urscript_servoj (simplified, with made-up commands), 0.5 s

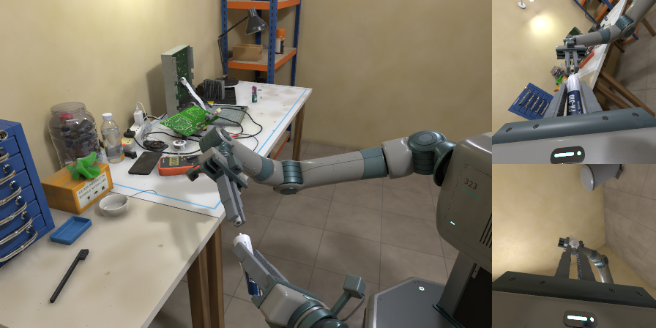R joints 66 33 -25 77 -68 77 -95, 738 -154 155, 19 96 -20, -64 -4 -77, 14. L joints 68 16 -36 72 -68 62 -93, 753 -60 139, 8 -99 -9, -72 0 -69, 35. Torso joints 368. Camera 956 366 586, -37 -80 -48, -91 42 1
right: servoj([1.1530, 0.5694, -0.4350, 1.3515, -1.1901, 1.3401, -1.6662])
right: rq_move(226)
left: servoj([1.1872, 0.2751, -0.6346, 1.2563, -1.1938, 1.0857, -1.6207])
left: rq_move(184)
set_torso([0.368])

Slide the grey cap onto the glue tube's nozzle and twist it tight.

right: servoj([1.1456, 0.5647, -0.4347, 1.3627, -1.1969, 1.3232, -1.6637])
right: rq_move(233)
left: servoj([1.1892, 0.2705, -0.6334, 1.2501, -1.1894, 1.0902, -1.6288])
left: rq_move(193)
